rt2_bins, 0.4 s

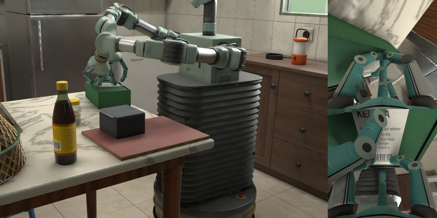R 473 -73 88, -17 2 -98, -58 -81 8, 38, tips 0 -27 147, 23 14 147, -23 14 147. L 579 -69 87, 1 -60 -80, 87 -39 30, 0, tips 0 9 145, 3 -4 143, -10 -3 146. Base. Camera 1167 1528 453, -49 -83 -27, -86 50 2

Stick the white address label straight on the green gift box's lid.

0 148 125 128 126 128 148 97 128 112 126 143 136 126 121 132 128 147 134 129 128 128 149 113 128 158 130 157 111 129 101 112 130 128 128 128
